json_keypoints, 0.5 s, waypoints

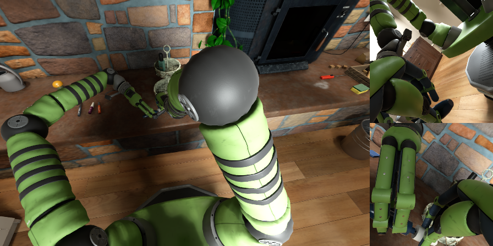R 613 14 174, 36 10 -93, 89 27 38, 15, tips 16 26 147, 23 56 145, 6 55 143. L 588 80 176, -15 -49 -86, 77 49 -41, 38, tips 15 -14 146, 23 -67 144, 6 -67 143. Camera 47 -12 762, 61 -10 -79, -17 -99 0
{"right": {"points": [569.0, 1.5, 285.5, 597.1, 8.9, 167.7, 628.1, 18.4, 181.0], "thumb": [15.8, 25.6, 146.8], "index": [23.5, 56.5, 145.3], "middle": [6.3, 54.9, 143.3]}, "left": {"points": [606.1, 139.1, 279.2, 610.8, 94.6, 164.1, 566.1, 66.2, 188.0], "thumb": [15.0, -14.2, 146.5], "index": [23.0, -67.4, 144.1], "middle": [5.8, -67.1, 143.4]}}

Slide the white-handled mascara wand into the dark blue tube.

{"right": {"points": [569.0, 1.5, 285.6, 603.5, 10.9, 170.6, 621.7, 16.5, 178.3], "thumb": [16.9, 41.6, 145.8], "index": [21.4, 43.2, 139.6], "middle": [6.1, 51.8, 142.0]}, "left": {"points": [606.1, 139.1, 279.2, 610.6, 94.6, 164.2, 566.0, 66.2, 188.0], "thumb": [15.2, -14.4, 146.5], "index": [23.0, -67.5, 144.0], "middle": [5.8, -67.0, 143.3]}}
